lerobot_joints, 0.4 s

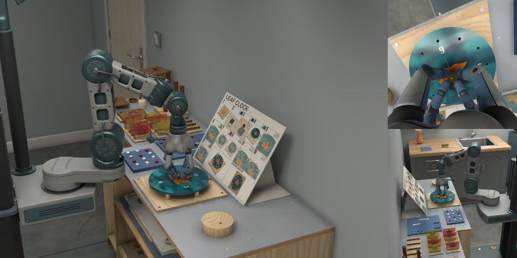R joints 23 -3 -11 135 0 55 -46, 442 -147 55, 0 0 -100, 89 45 0, 20, tips 0 -20 156, 19 0 157, 0 19 157, -20 0 157. Torso joints 584. Base. Camera -140 -1639 871, 37 85 -38, 92 -39 0
{"j1.pos": 23.0, "j2.pos": -3.3, "j3.pos": -10.7, "j4.pos": 135.4, "j5.pos": 0.0, "j6.pos": 55.1, "j7.pos": -46.3, "grip.pos": 12, "thumb_x.pos": 0.0, "thumb_y.pos": -19.8, "thumb_z.pos": 156.4, "index_x.pos": 19.3, "index_y.pos": 0.0, "index_z.pos": 157.2, "middle_x.pos": 0.0, "middle_y.pos": 19.2, "middle_z.pos": 156.9, "ring_x.pos": -19.9, "ring_y.pos": 0.0, "ring_z.pos": 157.4, "t1.pos": 583.8, "forward.pos": 0.0, "left.pos": 0.0, "turn_left.pos": 0.0}

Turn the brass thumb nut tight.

{"j1.pos": 15.0, "j2.pos": 10.1, "j3.pos": -10.6, "j4.pos": 135.4, "j5.pos": 0.2, "j6.pos": 55.0, "j7.pos": -2.3, "grip.pos": 3, "thumb_x.pos": 0.0, "thumb_y.pos": -16.1, "thumb_z.pos": 154.8, "index_x.pos": 11.8, "index_y.pos": 0.0, "index_z.pos": 154.0, "middle_x.pos": 0.0, "middle_y.pos": 12.6, "middle_z.pos": 153.9, "ring_x.pos": -11.1, "ring_y.pos": 0.0, "ring_z.pos": 153.4, "t1.pos": 583.8, "forward.pos": 0.1, "left.pos": 0.0, "turn_left.pos": 0.0}
